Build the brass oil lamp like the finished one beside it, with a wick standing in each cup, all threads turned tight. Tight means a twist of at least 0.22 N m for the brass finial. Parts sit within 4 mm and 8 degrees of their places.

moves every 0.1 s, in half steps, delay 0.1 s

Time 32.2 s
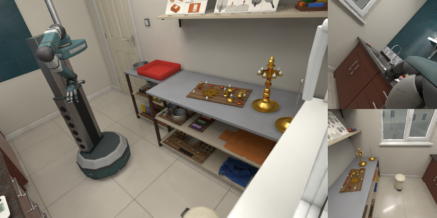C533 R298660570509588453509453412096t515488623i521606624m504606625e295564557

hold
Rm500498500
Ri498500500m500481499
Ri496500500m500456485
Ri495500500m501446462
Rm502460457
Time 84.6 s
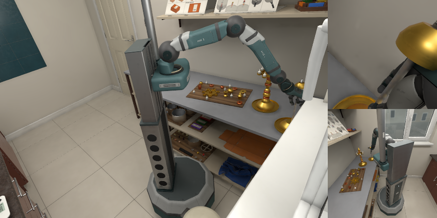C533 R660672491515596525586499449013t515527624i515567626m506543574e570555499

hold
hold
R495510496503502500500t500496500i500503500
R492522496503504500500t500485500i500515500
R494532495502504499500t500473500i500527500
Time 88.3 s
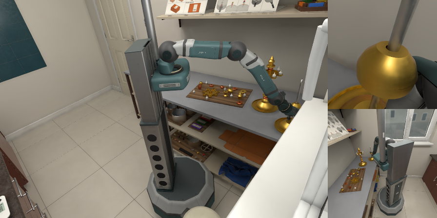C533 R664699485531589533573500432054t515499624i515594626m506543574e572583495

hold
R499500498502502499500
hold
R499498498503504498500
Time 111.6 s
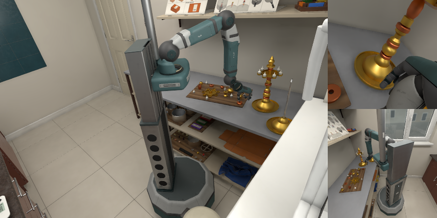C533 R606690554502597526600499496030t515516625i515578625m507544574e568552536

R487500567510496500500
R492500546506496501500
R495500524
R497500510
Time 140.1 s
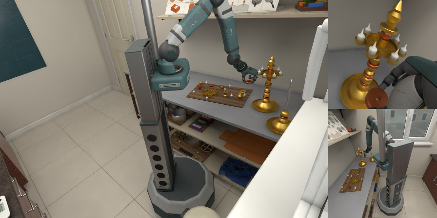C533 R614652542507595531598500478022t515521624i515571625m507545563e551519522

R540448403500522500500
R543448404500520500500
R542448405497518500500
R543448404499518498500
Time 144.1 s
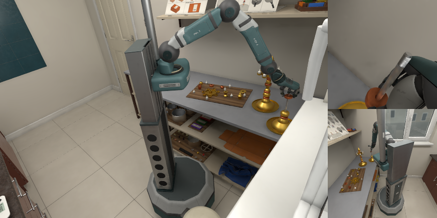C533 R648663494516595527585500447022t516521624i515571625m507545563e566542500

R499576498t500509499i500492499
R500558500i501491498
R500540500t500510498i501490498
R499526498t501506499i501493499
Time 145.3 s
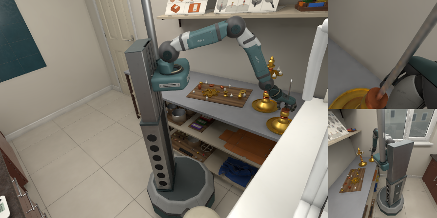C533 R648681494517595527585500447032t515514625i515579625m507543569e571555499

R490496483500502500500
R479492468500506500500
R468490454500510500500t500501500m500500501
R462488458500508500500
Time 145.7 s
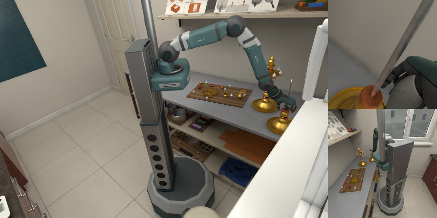C533 R645680489518595526583500445033t515514625i515579625m507543573e569552496

R459492478500506500500
R457496509500500500500t500502500i500498500
R452502540500494500500t501506499i501494499m500500499
R451504566500490500500t500502500i500498500m500500501
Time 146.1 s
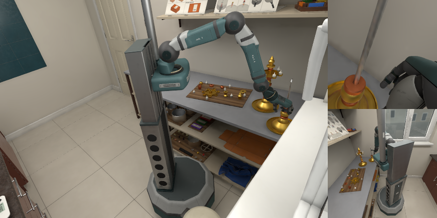C533 R636678487518595525582499443030t515515625i515578625m507543574e568548496

R449506582501486502500t500505500i500495500m500500499
R448506591500482503500t500501500i500499500m500500501
R451506596500482500500t500505499i500494499m500500499
R455508598500480500500t499500500i500501500m500500501
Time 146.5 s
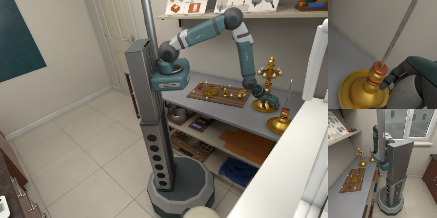C533 R625679504515595527588500452024t515520624i515574625m507543574e568545505

R458508601501480502500t500499500
R464508603501478502500
R468508605500478500500
R468508605500476500500
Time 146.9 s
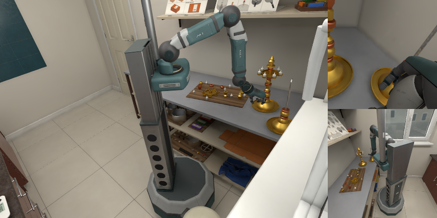C533 R616681525510595529594500466024t515520624i515574625m507543574e568545518

R468506605500476500500
R469506607500476500500
R471508606501476502500
R471508606501476502500
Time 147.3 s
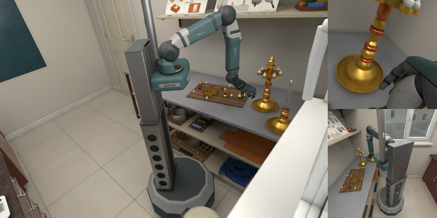C533 R609683547505595530599500484024t515519624i515574625m507543574e567546532

R469506607502476499500
R468506605502476499500
R468506605500476500500
R468508605500476500500
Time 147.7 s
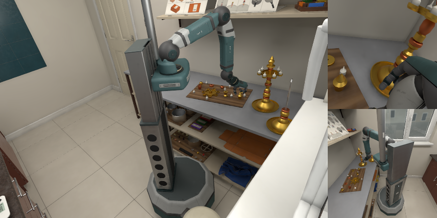C533 R602684569500595531600500502024t515519624i515574625m507543574e562548546

R468508605500476500500
R469506600500478500500
R472504590501482502500
R479504573503486500500
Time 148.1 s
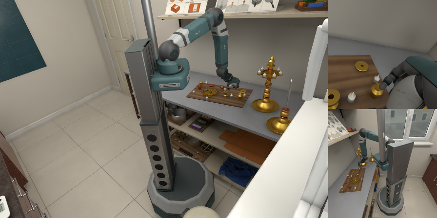C533 R595686590494595530598500519024t515519624i515574625m507543574e557550558

R484502552502490499500
R490502530500494500500
R495500514
hold
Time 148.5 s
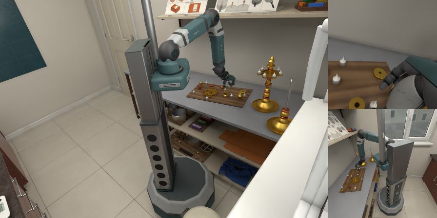C533 R592687599492595530597500525024t515519624i515574625m507543574e554552562

hold
hold
R497506510500498500500
R495516516500496500500
R492532523500494500500
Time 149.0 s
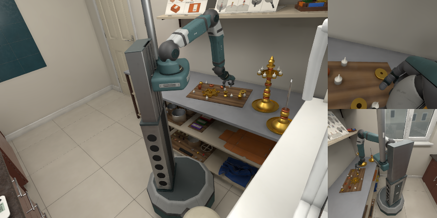C533 R592687601492595530597500526024t515519624i515574625m507543574e554553563

R492544526
R496548518500496500500
R499546508
R500536503
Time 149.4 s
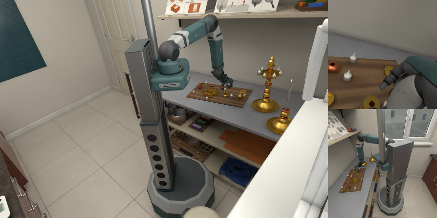C533 R591697605491595529596500529024t515519624i515574625m507543574e554563566

R498526501t500505500i500496500
R500514500
R499508498i500496500
Rt500499500i500496500
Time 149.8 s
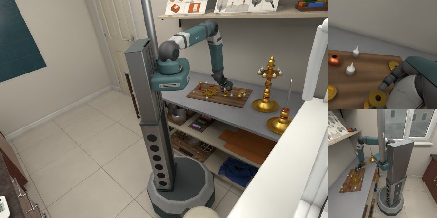C533 R591702605491595529596500529019t515523624i515571625m507543574e555567566

Ri500496500
Rt500501500i500499500
Rt500506499i500496499m500500499
Rt500510498i501493498m500500497
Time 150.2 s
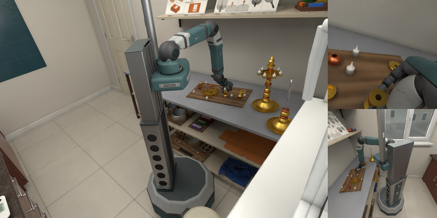C533 R591702605491595529596500529018t515523624i515569625m507543574e555567566

Rt500510498i501491498
Rt501510498i501491498m500500497
Rm500500497
Rm500500497
Rm500500497
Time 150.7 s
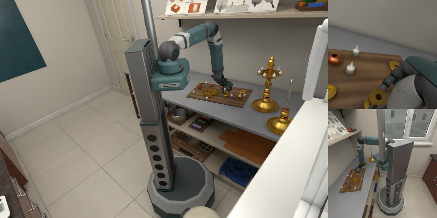C533 R591702605491595529596500529016t515525624i515568625m507543570e555567566

hold
Rm500500497
hold
R500498500m500500497
R500490500
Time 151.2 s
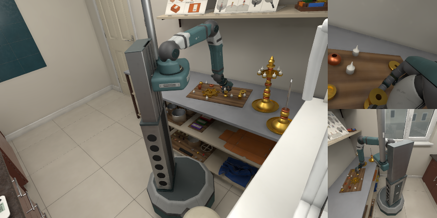C533 R591702605491595529596500529016t515525624i515568625m507543565e555567566

R500480500
R500464497m500501499
R502444493500502500500
R508426477500506500500
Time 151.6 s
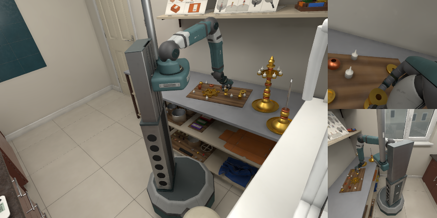C533 R591692604491595530596500528016t515525624i515568625m507544563e554559565

R514418455500510500500
R523426431500514500500
R530436416500518500500
R532444409500520500500
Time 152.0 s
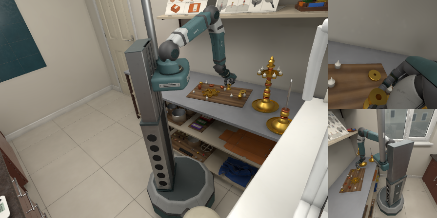C533 R596678592494595531598500519016t515525624i515568625m507544563e555544556

R534446405500522500500
R534446405500522500500
R534446405498522501500
R536446404498522501500
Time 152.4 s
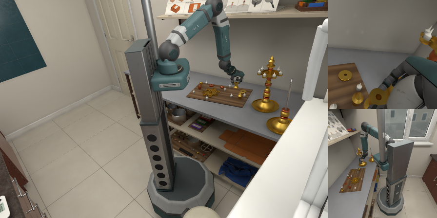C533 R604665570500595531600500501016t515525624i515568625m507544563e556532543

R536446404500522500500
R536444404500522500500
R537444406498522501500
R539446404500522500500
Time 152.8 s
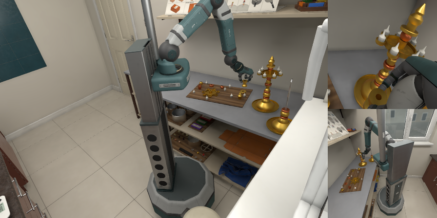C533 R611655552504595531599500486016t515525624i515568625m507544563e553522529

R540446406499520498500
R540446406499520498500
R543446406500520500500
R543444406498520501500
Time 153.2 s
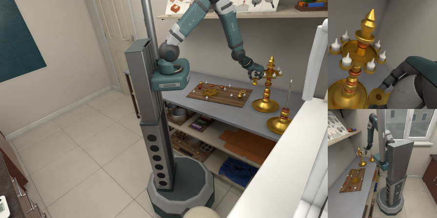C533 R622642531510595530595500469016t515525624i515568625m507544563e548515519

R543444406498520501500
R543446406500518500500
R544446408499518498500
R544446408500518500500
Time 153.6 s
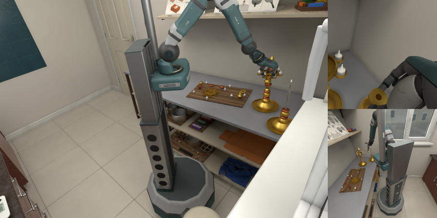C533 R630632514513595528591500458016t515525624i515568625m507544563e544511510

R544446408500516500500
R540450413499514498500
R536456424499512498500
R526466444500510500500
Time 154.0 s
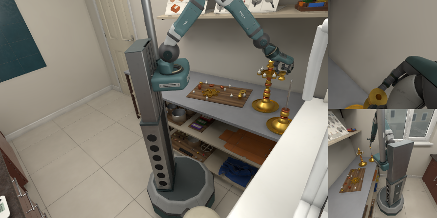C533 R640621496516595526585500448016t515525624i515568625m507544563e542510504

R516478461500506500500
R507490480
hold
R499500498500500500500
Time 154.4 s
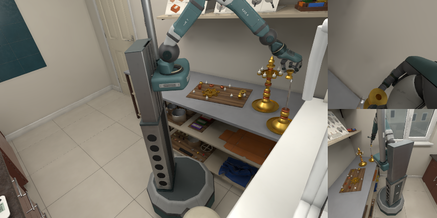C533 R642618491517595526584500446016t515525624i515568625m507544563e542511503

hold
R500498500
R512500506
R524504509500498500500
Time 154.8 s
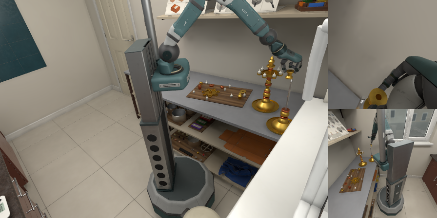C533 R643618492517595526584500446016t515525624i515568625m507544563e543511503

R529508513500496500500
R528506511
R518506507
R507508502
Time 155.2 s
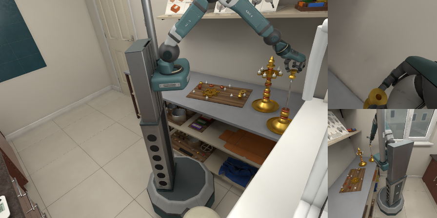C533 R648620494516595526585500447016t515525624i515568625m507544563e547514503

R500510500
R498510501
R498510501
R500508500
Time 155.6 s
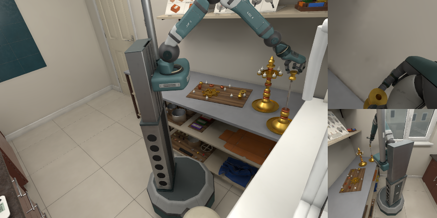C533 R648622494516595527585500447016t515525624i515568625m507544563e548515503

R500506500
hold
hold
hold
R499514498
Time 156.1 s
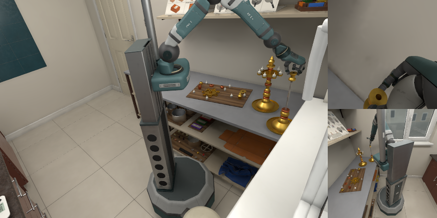C533 R648623494516595527585500447016t515525624i515568625m507544563e548516503

R499532498
R500558500
R501578502
R500596500
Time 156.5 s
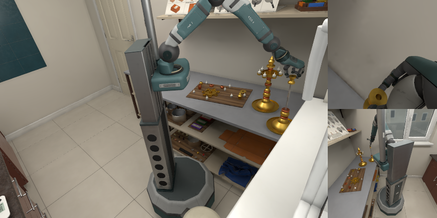C533 R648632494516595527585500447016t515525624i515568625m507544563e554522502

R500606500
R500608500
R500606500
R499592498
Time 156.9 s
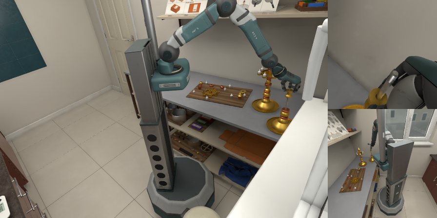C533 R648655494516595527585500447016t515525624i515568625m507544563e564537501

R499574498
R499550498
R499532498t500507499i501493499
R499516498t500502500i500498500
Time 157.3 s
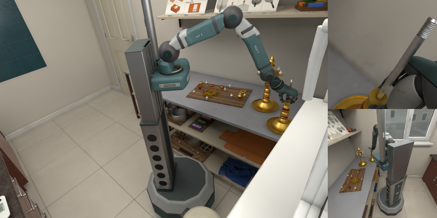C533 R648669494516595527585500447016t515525624i515568625m507544563e568546500

Rt500499500i500501500
R500500500t500497500i500503500
Rt500495500i500504500
hold
